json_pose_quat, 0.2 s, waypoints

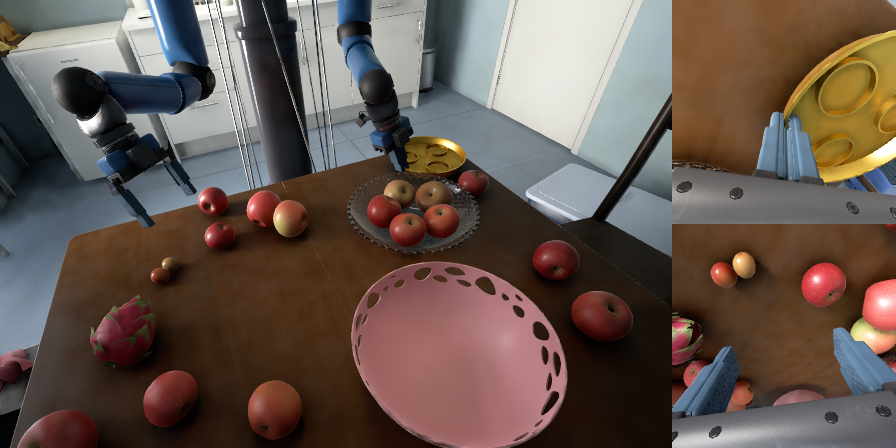R 413 -296 153, 30 30 -90, -71 71 0, 94. L 288 248 38, 7 30 -95, -33 91 27, 4. Base. Camera 1023 -126 544, -74 18 -65, 29 95 -6
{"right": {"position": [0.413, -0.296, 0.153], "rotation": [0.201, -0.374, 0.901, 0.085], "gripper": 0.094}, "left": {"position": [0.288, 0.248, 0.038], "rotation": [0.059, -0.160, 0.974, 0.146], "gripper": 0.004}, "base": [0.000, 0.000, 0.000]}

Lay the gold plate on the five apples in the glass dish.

{"right": {"position": [0.413, -0.296, 0.154]}, "left": {"position": [0.296, 0.241, 0.077], "rotation": [0.064, -0.130, 0.978, 0.149], "gripper": 0.000}}
